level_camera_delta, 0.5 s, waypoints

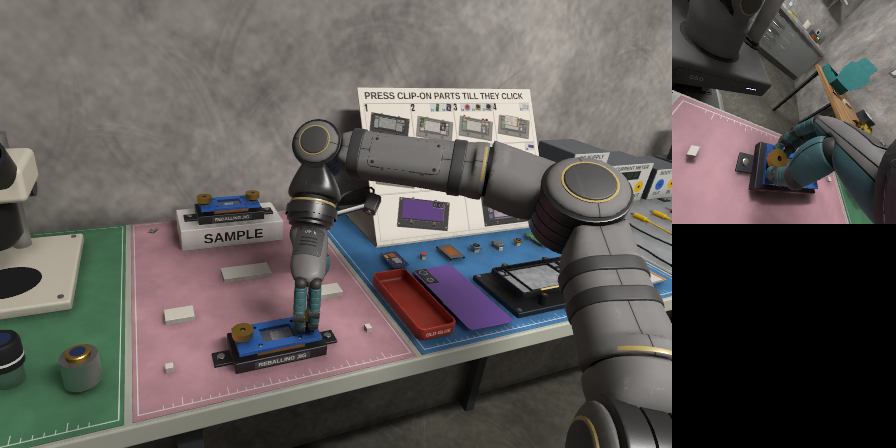R -7 364 484, 0 100 0, -12 0 -99, 19, tips 12 23 104, 20 55 105, 5 55 106. Base. Camera 407, 3 43 90, 100 -7 0

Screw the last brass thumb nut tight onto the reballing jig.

R501499500500622500485t502509497i499493498m500495498 B500500500
